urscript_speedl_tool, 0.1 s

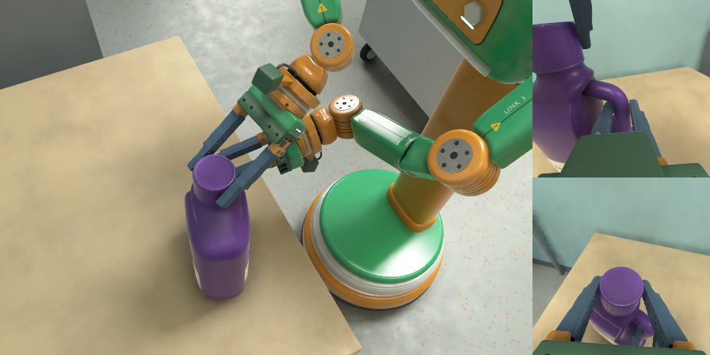R -39 564 334, -64 58 -50, -61 1 79, 57. L -47 657 403, -91 25 -33, -34 0 94, 24. Camera 834, 5 85 52, 100 -6 0

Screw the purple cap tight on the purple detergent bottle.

speedl(in_tool([-0.005, -0.007, -0.001, 1.50, -0.01, -1.04]), a=5) # right
rq_move(4) # right
speedl(in_tool([0.001, 0.007, -0.002, 0.00, 0.00, 0.00]), a=5) # left
rq_move(255) # left
